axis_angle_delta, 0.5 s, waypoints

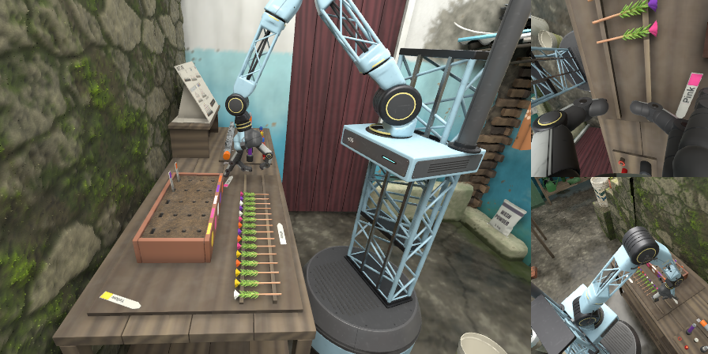R 500 -210 84, -26 13 -96, 85 -45 -29, 33, tips 0 -29 158, 30 125 157, 0 27 160, -30 124 157. Camera 812 753 553, -31 -84 -44, -94 33 4

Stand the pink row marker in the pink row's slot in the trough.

position: 0.0 0.0 -3.6; rotation: 0.39 0.91 -0.10 0.4; gripper: 3.3; thumb: 0.0 0.0 0.0; index: 0.0 0.0 0.0; middle: 0.0 0.0 0.0; ring: 0.0 0.1 -0.1
